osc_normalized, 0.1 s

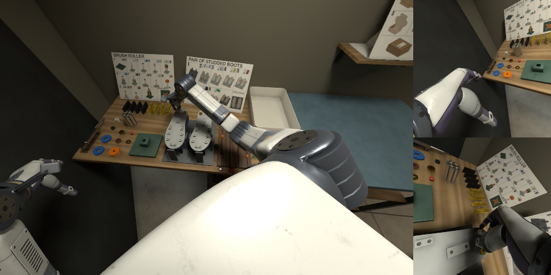R 658 -284 132, -2 0 -100, 100 6 -2, 11, tips 15 28 124, 15 65 126, 7 43 70, -10 41 65, -22 39 59. L 496 197 253, 18 -9 -98, -98 -8 -18, 96, tips 15 12 123, 21 -106 124, 4 -106 125, -13 -107 122, -28 -104 102. Base. Head -40 54. Camera 106 -47 670, 45 -37 -81, -64 -77 0

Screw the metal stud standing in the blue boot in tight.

[-0.002, 0.003, 0.002, 0.005, -0.008, 0.326, 0.77, 0.000, 0.000, 0.000, 0.000, 0.000, 0.000, 0.000, 0.000, 0.000, 0.000, 0.000, 0.000, 0.000, 0.000, 0.000, 0.000, 0.000, 0.000, 0.000, 0.000, 0.000, -1.00, 0.000, 0.000, 0.000, 0.000, 0.000, 0.000, 0.000, 0.000, 0.000, 0.000, 0.000, 0.000, 0.000, 0.000, 0.000, 0.000, 0.000, 0.000, 0.000, 0.000]
